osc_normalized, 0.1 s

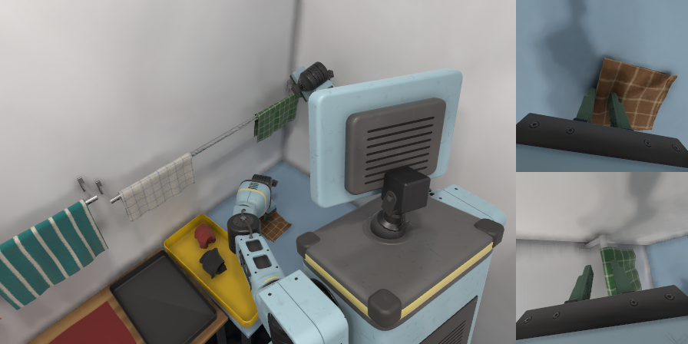R 736 -260 466, 69 -28 -66, -72 -22 -66, 33. L 576 -26 17, 2 -10 -99, -99 -17 0, 24. Base. Camera -122 456 1099, 60 -39 -70, -52 -85 2

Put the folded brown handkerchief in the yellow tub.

[0.000, 0.000, 0.000, 0.000, 0.000, 0.000, 0.40, -0.010, -0.001, 0.000, 0.000, 0.000, 0.000, 0.63, 0.000, 0.000, 0.000]
